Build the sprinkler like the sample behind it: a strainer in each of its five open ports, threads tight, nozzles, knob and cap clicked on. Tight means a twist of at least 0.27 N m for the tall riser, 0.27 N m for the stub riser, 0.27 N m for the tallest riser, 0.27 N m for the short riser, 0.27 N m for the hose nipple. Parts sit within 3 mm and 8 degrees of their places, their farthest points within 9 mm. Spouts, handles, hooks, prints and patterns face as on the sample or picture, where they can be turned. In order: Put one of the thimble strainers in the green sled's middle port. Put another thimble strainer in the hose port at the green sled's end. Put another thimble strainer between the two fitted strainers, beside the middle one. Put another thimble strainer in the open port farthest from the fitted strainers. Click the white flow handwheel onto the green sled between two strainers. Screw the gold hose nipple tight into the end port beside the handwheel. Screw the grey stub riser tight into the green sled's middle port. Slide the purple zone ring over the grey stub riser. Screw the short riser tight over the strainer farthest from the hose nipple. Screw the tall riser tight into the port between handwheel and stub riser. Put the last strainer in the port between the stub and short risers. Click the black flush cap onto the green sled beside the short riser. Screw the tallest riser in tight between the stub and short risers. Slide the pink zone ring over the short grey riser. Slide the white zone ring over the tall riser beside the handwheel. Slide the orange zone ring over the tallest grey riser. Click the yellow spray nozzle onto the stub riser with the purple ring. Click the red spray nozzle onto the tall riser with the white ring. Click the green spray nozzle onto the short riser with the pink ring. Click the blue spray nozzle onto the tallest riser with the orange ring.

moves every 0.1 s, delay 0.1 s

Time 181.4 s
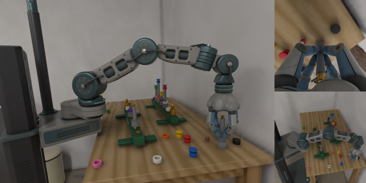C510 R581570393500600500516500401012t500485657i516500657m500516657r484500657e512490403

Rr509500495
hold
hold
R498488502500497500500t500512494i481500490m500482490r518500491
R494476505500492500500t500519488i471500481m500471481r528500482
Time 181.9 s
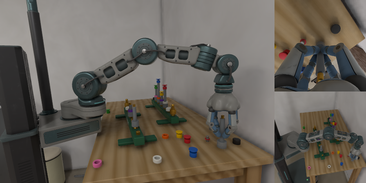C510 R581570393500600500516500401012t500485657i515500657m500516657r484500657e512490403

R483471513500476500500t500521487i468500478m500468478r531500479
R471473522500459501500i468500478
R465476527500449501500t500523485i464500474m500464474r534500475e467472504
R463481529500446500500t500526482i461500469m500461469r538500470e465475504
R462484529500445500500t500528480i458500465m500458465r541500466e465477505
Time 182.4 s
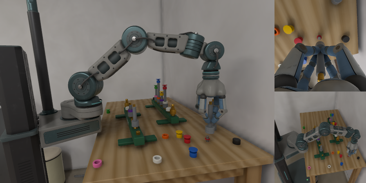C510 R571557402500600500565500424010t500486656i514500657m500515657r485500656e500477405

R461486530500445501500e467480505
R462487530500444501500
R462488530500444501500
R462489530500445502500
R462489530500445501500
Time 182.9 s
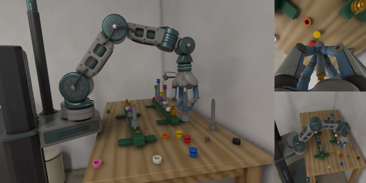C510 R551549418501600500598499518010t500486656i514500657m500515657r486500656e481465409

R462490529500445501500
R462491529500445501500
R463492530500445501500e475493502
R463492530500445501500e477495502
R462492529500445501500
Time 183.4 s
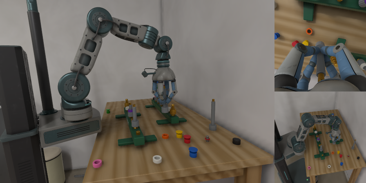C510 R531544436501600500535500594010t500486656i514500657m500515657r486500656e466458412

R463493529500445501500
R463493529500445501500
R462493529500445501500
R463495529500445501500
R463496529500446501500
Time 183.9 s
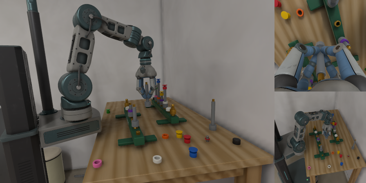C510 R511540452500600500436500577010t500486656i514500657m500515657r486500656e455454412

R463496529500446501500
R463497529500446500500
R466501527500449500500e496500504
R470504524500456501500e498501506
R480510515500471501500
